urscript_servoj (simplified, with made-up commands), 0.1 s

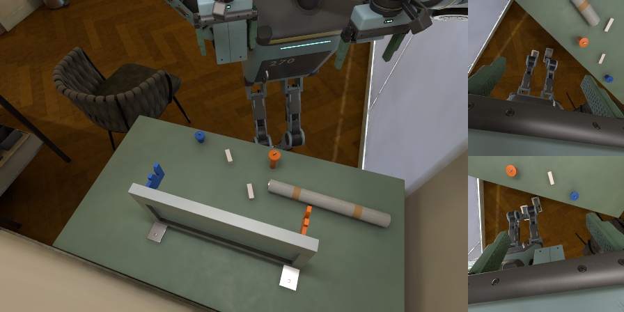R joints 30 140 38 105 149 -101 39, 336 -276 481, 0 0 -100, 0 -100 0, 110. L joints 153 11 -76 77 120 -115 77, 435 32 463, 0 0 -100, 0 -100 0, 110. Torso joints 368. Base. Camera 904 -341 883, -53 5 -85, 17 98 -5
right: servoj([0.5278, 2.4382, 0.6643, 1.8313, 2.6010, -1.7656, 0.6849])
right: rq_move(0)
left: servoj([2.6731, 0.1971, -1.3181, 1.3431, 2.0960, -2.0126, 1.3422])
left: rq_move(0)
set_torso([0.368])
set_base([0.000, 0.000, 0.0000])

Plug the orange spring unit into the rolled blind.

right: servoj([0.5439, 2.4241, 0.6609, 1.8409, 2.5998, -1.7723, 0.6870])
left: servoj([2.6804, 0.1894, -1.3152, 1.3466, 2.1025, -2.0124, 1.3546])
set_base([0.023, 0.016, 0.0506])
